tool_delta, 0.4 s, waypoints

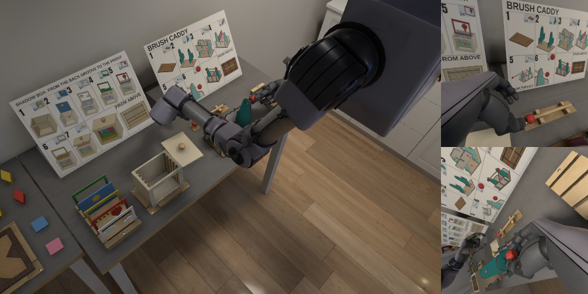R 179 867 920, -75 0 -67, -40 80 45, 16, tips 15 32 123, 22 64 125, 5 61 125, -12 43 56, -28 40 51. L -97 913 862, 55 78 31, 66 -17 -73, 38, tips 15 -20 125, 23 -73 125, 5 -73 126, -11 -40 66, -27 -37 59. Base. Camera 1828, 4 79 61, 100 -5 0

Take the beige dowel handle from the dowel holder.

R500500500500500500485t502515495i499490497m500493497r500500500l500500500 L491498582500500500499t500500500i500500500m500500500r500500500l500500500 B500500500
